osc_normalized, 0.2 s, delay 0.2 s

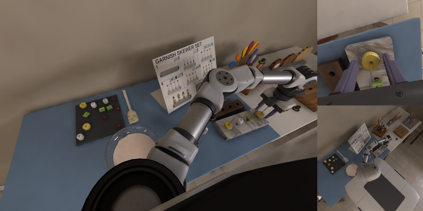R 391 -657 70, 1 0 -100, -100 4 -1, 47. Base. Head -22 52. Camera 240 -28 606, 57 -23 -79, -38 -93 0

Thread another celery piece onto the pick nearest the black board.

[0.001, 0.019, 0.231, 0.000, 0.000, 0.000, 0.29, 0.000, 0.000, 0.000, 0.000, 0.000]
